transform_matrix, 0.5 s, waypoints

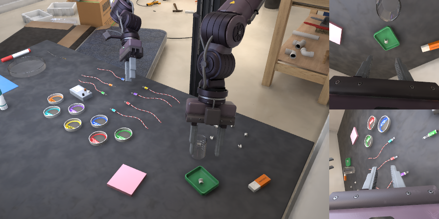R 510 109 85, 52 54 -66, -10 -73 -68, 30. L 632 535 113, 34 21 -92, -67 73 -8, 51. Camera 1056 816 627, -56 -55 -61, -70 72 -1
right matrix: 0.849 -0.103 0.519 0.510 -0.419 -0.729 0.541 0.109 0.323 -0.676 -0.662 0.085; gripper: 0.030
left matrix: -0.657 -0.673 0.339 0.632 -0.647 0.734 0.205 0.535 -0.387 -0.084 -0.918 0.113; gripper: 0.051

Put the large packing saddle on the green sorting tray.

right matrix: 0.848 -0.104 0.519 0.510 -0.420 -0.728 0.541 0.109 0.322 -0.677 -0.661 0.085
left matrix: -0.658 -0.674 0.337 0.633 -0.648 0.734 0.203 0.535 -0.384 -0.085 -0.919 0.115
